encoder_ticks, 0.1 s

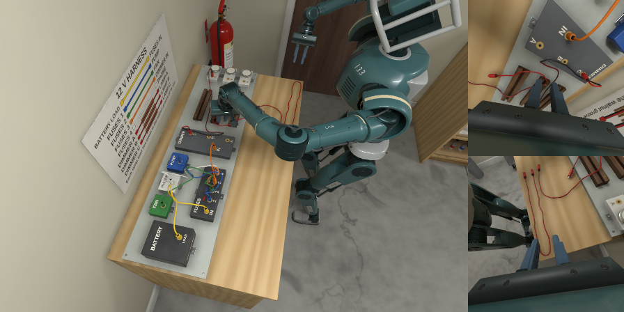R joints 49 98 -63 127 122 -57 111, 305 -277 146, 5 62 -79, 100 -9 -1, 26. L joints 97 36 -104 82 96 -64 156, 580 161 145, 21 -19 -96, 92 38 13, 18. Torso joints 447. Base. Camera 375 860 1019, 11 -52 -85, -97 -22 1
2610,3162,1326,3496,3440,1394,3317,26,3149,2459,867,2980,3141,1317,3825,18,447,0,0,2048

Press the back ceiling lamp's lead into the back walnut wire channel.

2610,3162,1326,3496,3441,1394,3316,26,3095,2346,875,2803,3134,1327,3775,18,446,0,0,2048
